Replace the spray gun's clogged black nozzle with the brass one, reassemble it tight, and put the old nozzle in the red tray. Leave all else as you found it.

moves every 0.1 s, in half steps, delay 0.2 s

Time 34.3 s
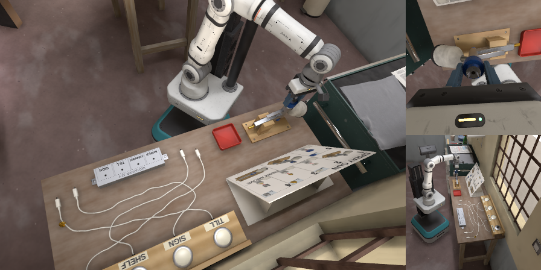C562 R613681381500600500413500450042e538618437

R500500500500492502500
hold
hold
R500500500500500500514
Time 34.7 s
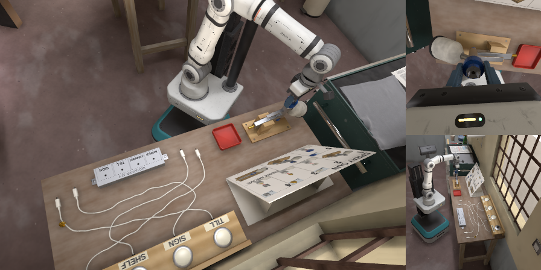C562 R613681381500600500420500440042e538619437

R500500500500500500510
hold
hold
hold
hold
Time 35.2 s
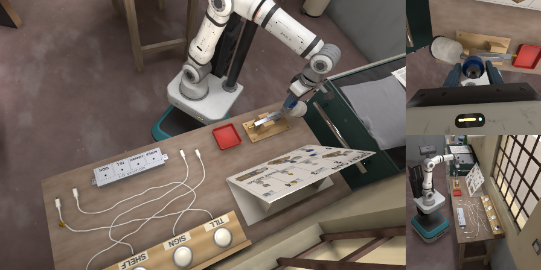C562 R613681381500600500420500440052e538618437

R500498500500514500500
R500498500500536500500
R500500500500566500500
R500500500500594500500
R500500500500614498500
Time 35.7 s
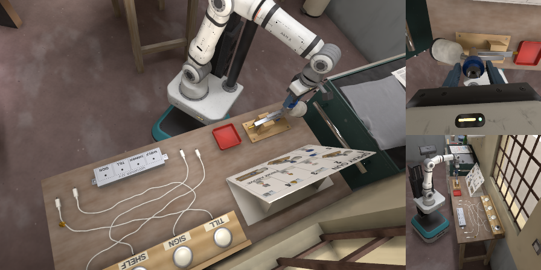C562 R613681381500600500408500461052e538619437

R500500500500620498500
R498500500500622498500
R500500500502622498500
R500500500502622498500
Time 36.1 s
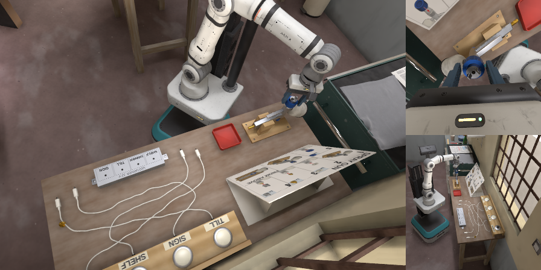C562 R613681381500600500409500541052e538618437

R500500500500622498500
R500500500500622500500
R500498500502620500500
R500500498502620498500
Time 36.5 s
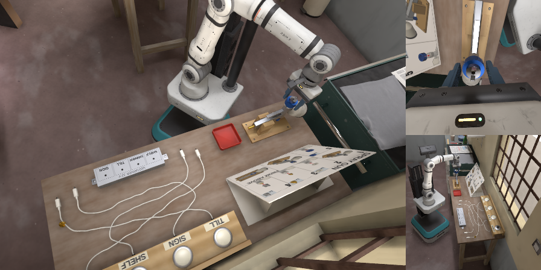C562 R613681381500600500472500596052e538618438

R500500500500622498500
R498500502500622498500
R500500500500622498500
R500500500502622498500
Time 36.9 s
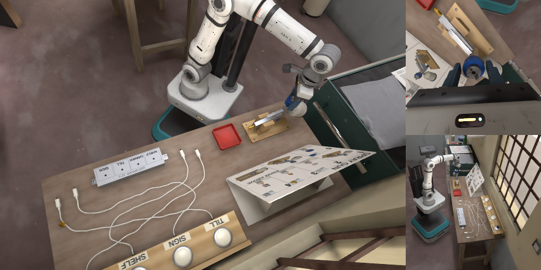C562 R613681381500600500545500589052e538618437

R500498500502622498500
R500500500500620498500
R500500500500620498500
R500500500500622498500
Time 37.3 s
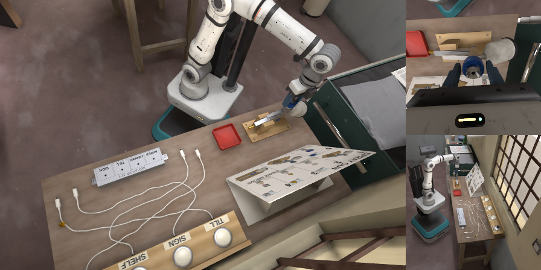C562 R613681381500600500597500525052e538618437

R500498498502622498500
R500500500502608498500
R500500500500586498500
R500500502500556500480
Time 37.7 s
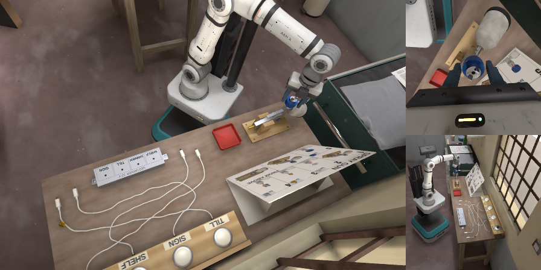C562 R613681381500600500583500444052e538619437

R500498500500526500500
R500500500
hold
hold
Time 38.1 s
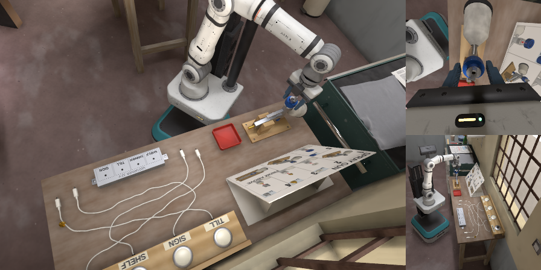C562 R613681381500600500559500419043e538618437

hold
R500500500500486500500
R500500500500464500500
R500500500500434500500
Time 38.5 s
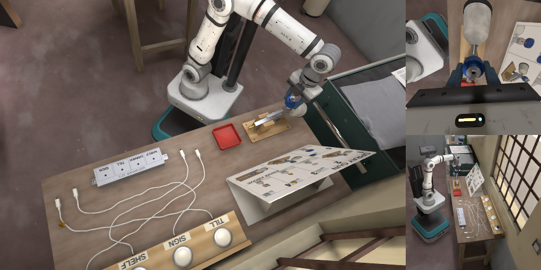C562 R613681381500600500560500420042e538618437

R500500500500404502500
R500500500498386502500
R500500500498380502500
R500500500500378502500
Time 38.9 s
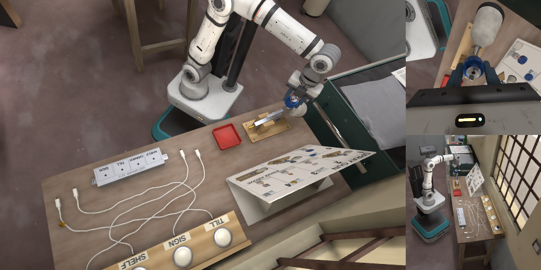C562 R613681381500600500592500461042e538618437

R500500500500378502500
R500500500498378502500
R500500500498378504500
R500500500498378504500
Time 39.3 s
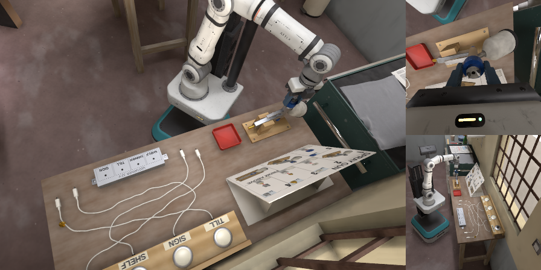C562 R613681381501600500590499543042e538618438

R500500500498378504500
R500500500498380502500
R500500500498380502500
R500500500496378502500
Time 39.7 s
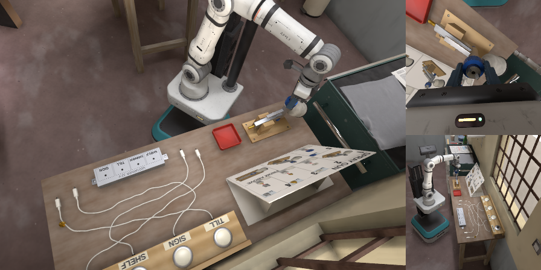C562 R612681381501600501526499597042e538618437

R500500500496378502500
R500500500496378502500
R500500500498378502500
R500500500498378500500
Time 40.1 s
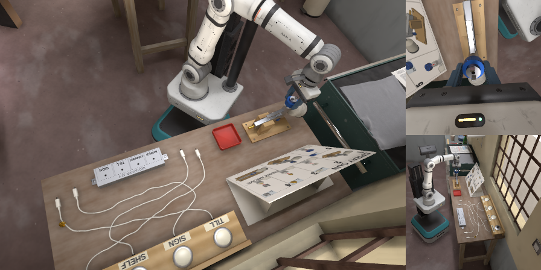C562 R612681381500600501444499583042e538619437

R500500500498378500500
R500498500498378500500
R500498500498378502500
R500496500498392502500
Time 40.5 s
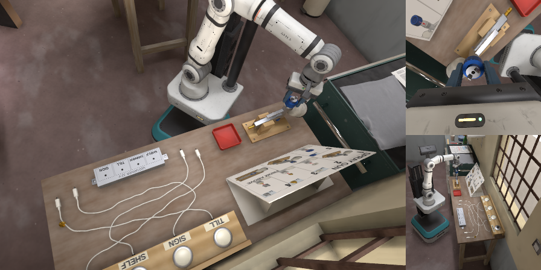C562 R613681381500600500400500501042e538619437

R500496500500414500500
R500496500500444500500
hold
R500500500500494500500
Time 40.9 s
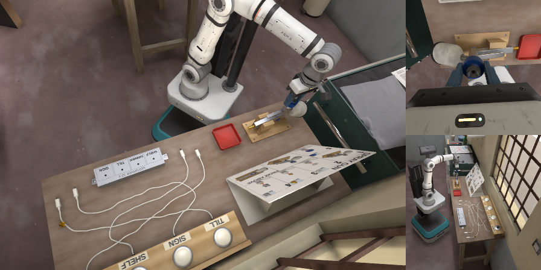C562 R612680381500600500418500443042e538618437

hold
hold
R500482500
R500462500
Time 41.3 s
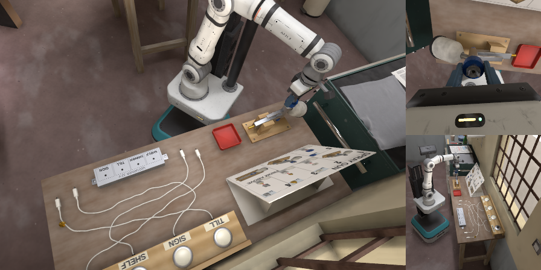C562 R612680381500600500420500440042e538618437

R500436500
R500422496
R502430480500504500500
R505456458500508500500
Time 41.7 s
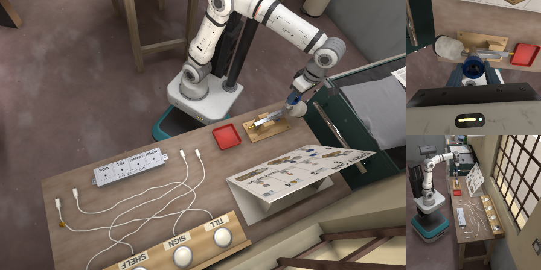C562 R613669381500600500420500440042e538619437

R509494432500514502500
R510526416500518502500
R510560420500526500500
R509584434500532498500
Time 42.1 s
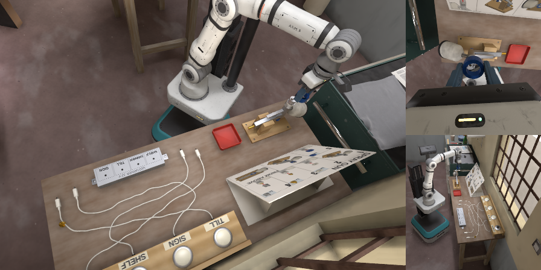C562 R614666369500600500415500448042e545621429

R507600452498538498500
R505608466498538500500
R504610478500538500500
R504612484500538500500
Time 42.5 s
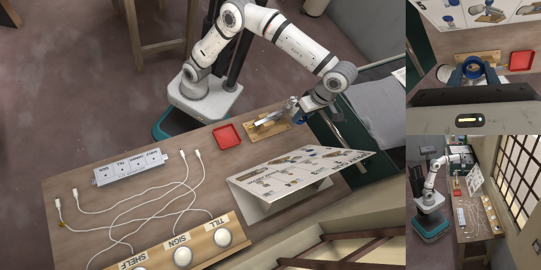C562 R616685358500600500404500471042e549623423

R502614488500534498500
R502612492498528498500
R500602494500520500500
R500588498500512500500
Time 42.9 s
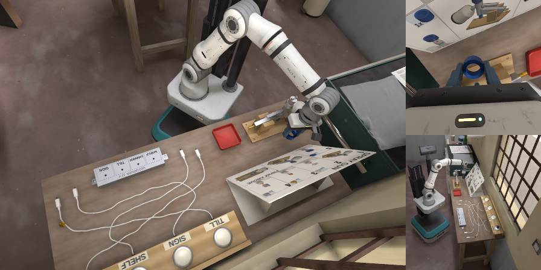C562 R616705356500600501400500492042e553626419

R500568498500506500500
R500548500
R500530500
R500516500
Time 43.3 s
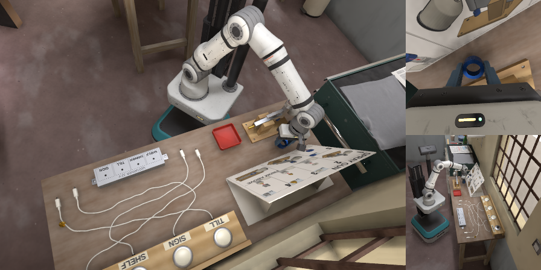C562 R616723355500600500400500500042e556628416

R500506500
hold
hold
R500500500
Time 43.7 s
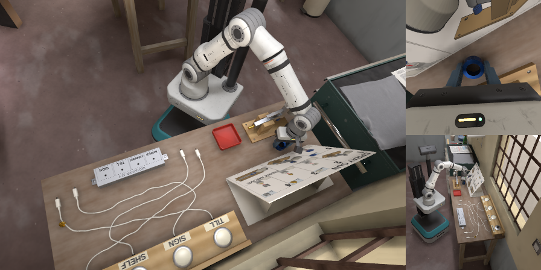C562 R616725355500600500400500500042e556628415

hold
hold
hold
R500500500500500500516
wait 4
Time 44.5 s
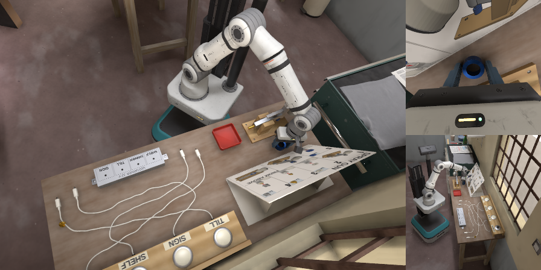C562 R616725355500600500400500500058e556628415

hold
R500494500
R500480500
R500458500
R500428500496496500500
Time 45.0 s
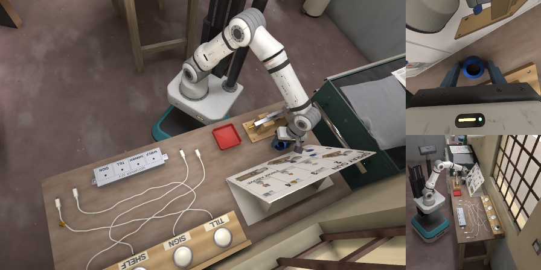C562 R616723355500600500400500500058e556628416

R500406500492490500486
R498396502486480500500
R498398502480474498500
R500406502478470496500
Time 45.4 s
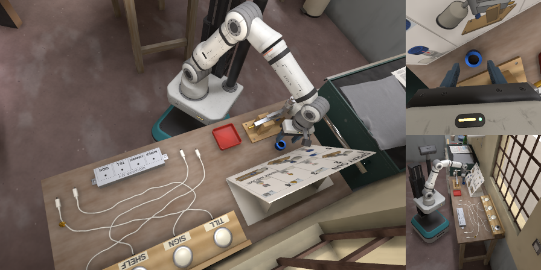C562 R616704355501600493400500490058e552625421

R500416502478470496500
R502426504478470496500
R502428508478468494500
R500430512478468492500
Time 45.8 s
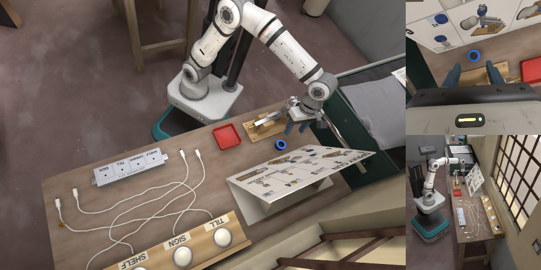C562 R616689355506598480404500472044e544621429

R498430514478468490500
R498432522478470488500
R499436536480470488500
R495446552482470488500
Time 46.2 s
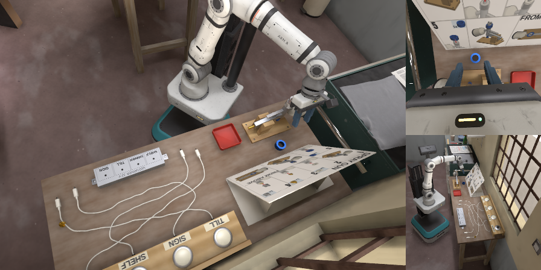C562 R616673359520592466414500449044e535618438

R491462568484472488500
R490480582486476490500
R490494582490482492500
R491504562496490496500
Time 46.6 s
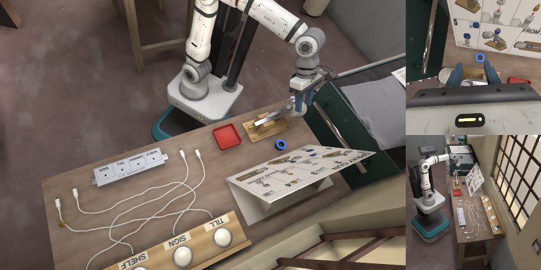C562 R615667374534586461425500434044e521617450

R495508536500496498500
R498506514
hold
hold
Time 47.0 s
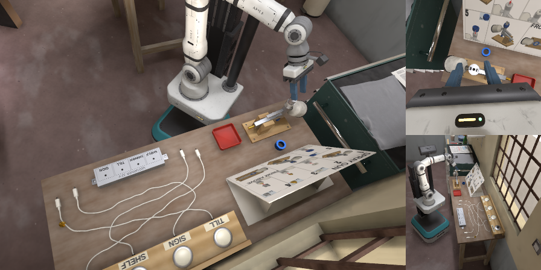C562 R613668380536585461427500432044e514618454

hold
R500510500
R500520500
R500532500
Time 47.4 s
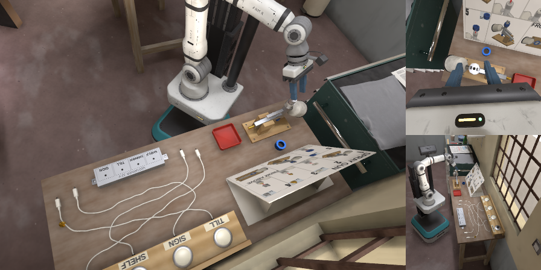C562 R613669380536585462427500432044e514617454

R500538500
R500532500
R500522500
R500510500
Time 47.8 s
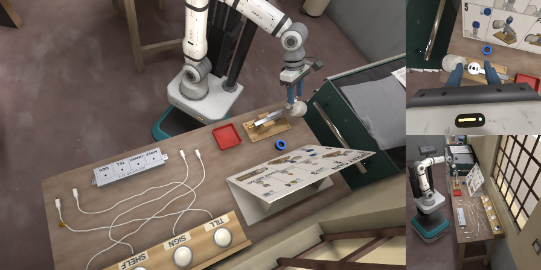C562 R613675380536585462427500432044e515617454

hold
hold
R498500500500500500473
hold
hold
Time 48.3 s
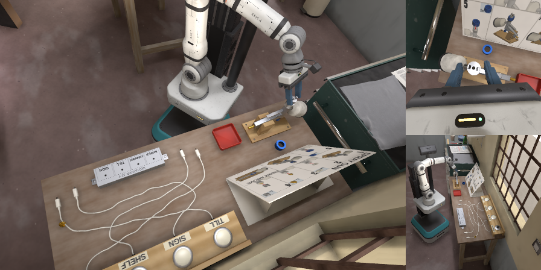C562 R613676380536585462427500432044e515617454

hold
hold
hold
hold
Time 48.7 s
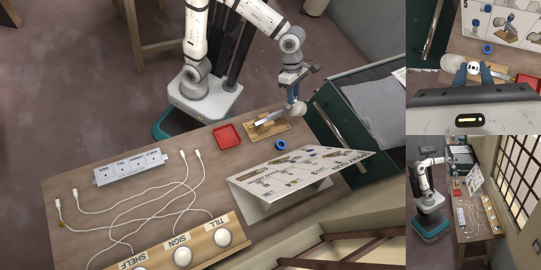C562 R613677380536585462427500432026e515617454

hold
R500482500
R500460498
R496440496
R490436488500502500500
R475458472500506500500
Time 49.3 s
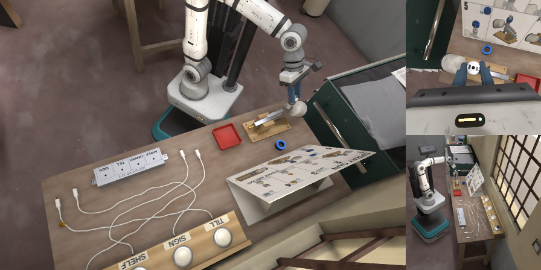C562 R613671380536585462427500432026e514617454

R461490455498510500500
R447528439498516500500
R441556431500522500500
R439574427500526500500
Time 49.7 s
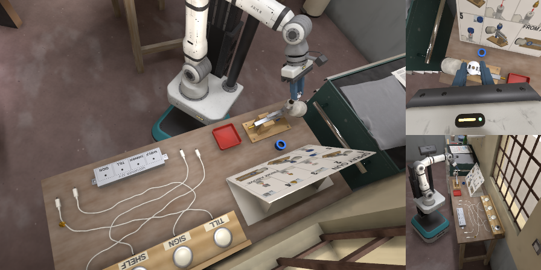C562 R606666372534585459423500437026e515618456

R439580429500528500500
R441584433498528500500
R443586435498526500500
R445588435500520502500
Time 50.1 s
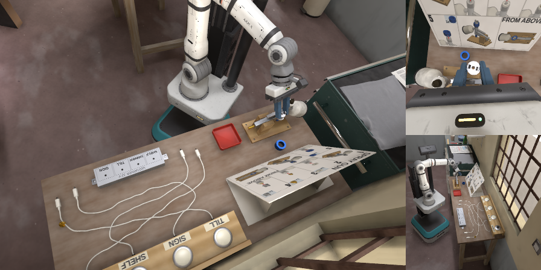C562 R595680359527585455413501450026e519617454

R445588437500516502500
R447592439500512500500
R451594445500510500500
R459596451
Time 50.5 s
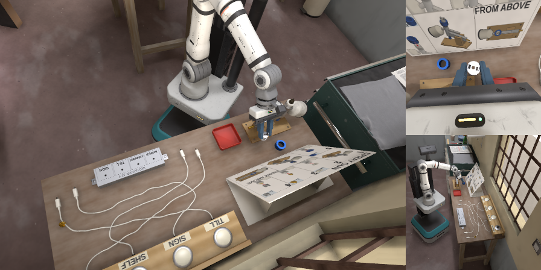C562 R584698346520585451407500462026e525617447

R467594459498504500500
R479578474
R490556490
R498534500
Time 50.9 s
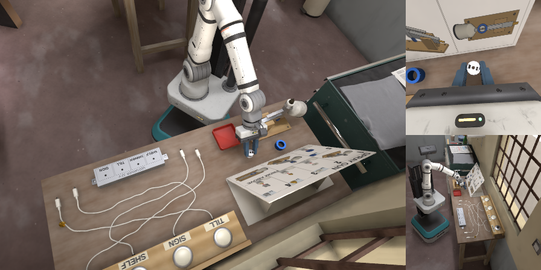C562 R576718336518585450406501466026e530618435

R500520500
R500510500
hold
hold
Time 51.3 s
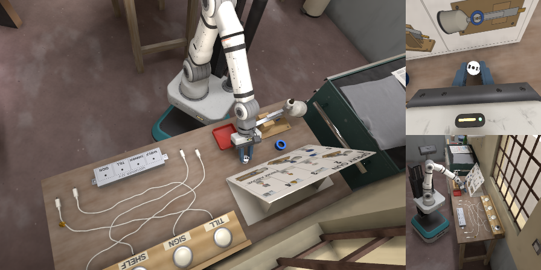C562 R576723336518584450406500466026e531618433

R500500500500500500500
hold
hold
hold
R500500500500500500518
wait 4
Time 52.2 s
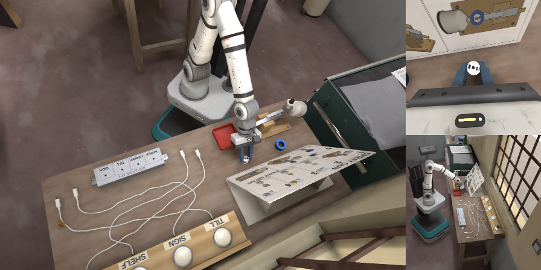C562 R576723336519584449406500466030e531618433

hold
R500494500
R500482500502500502500
R500460502
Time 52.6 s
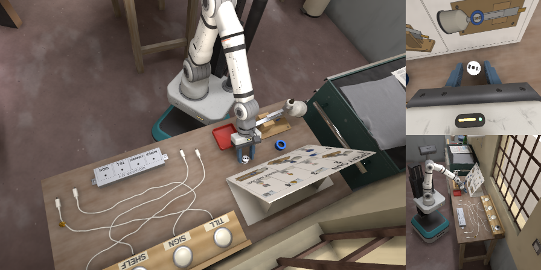C562 R576723336519584450406500466044e531618433

R500434502
R504410506500502500490
R510398516
R521398526502502500500
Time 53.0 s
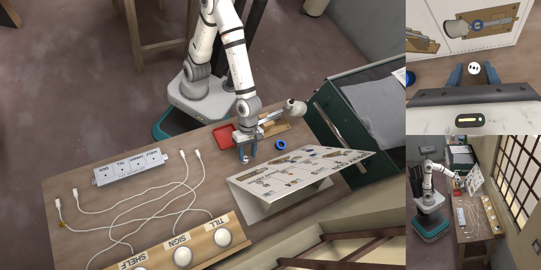C562 R576713336518585450406500466044e528617439

R529402535
R537410545504500502500
R545416555504496502500
R553424561504488500500
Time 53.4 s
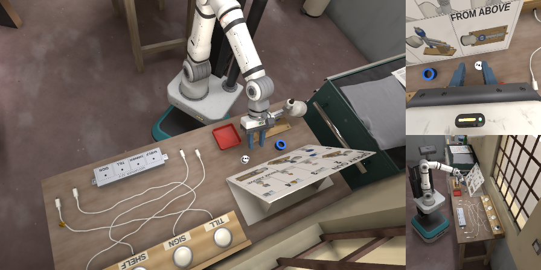C562 R581691343517586451406500467034e524617448

R559434567504480500500
R563440571504474502500
R567446575504468502500
R570452577504466502500
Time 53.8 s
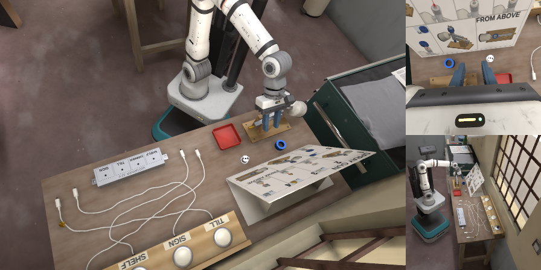C562 R591678355521587455409500458034e520617453

R570458581502466500500
R568468577502470500500
R561484569502476500500
R549502553502486500500
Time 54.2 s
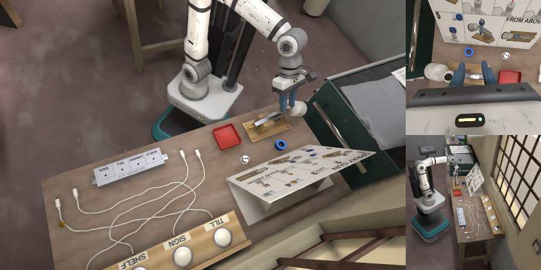C562 R605668371529588462421499439034e517617454

R531518531502492500500
R514522514
R504516504
hold
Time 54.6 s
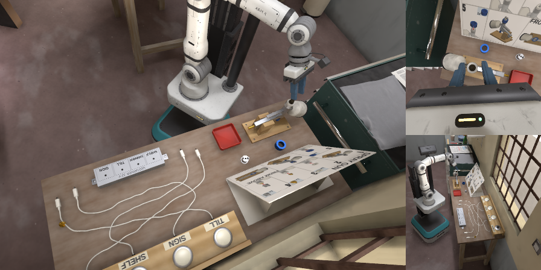C562 R613669380532588465427500432034e517617453

hold
hold
R500516500
R500532500
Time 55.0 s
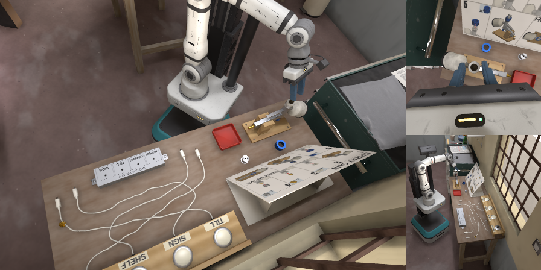C562 R613670380532588466427500432034e517617453

R500538500
R500532500
R500520500
hold
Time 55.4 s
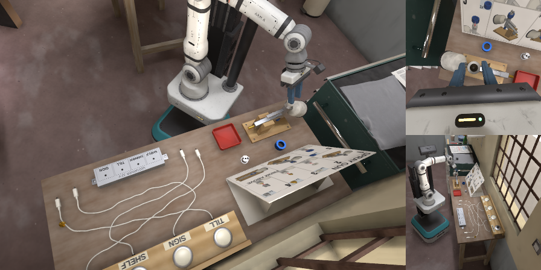C562 R613677380532588466427500432034e517617453

hold
R500500502500500500474
hold
hold
hold
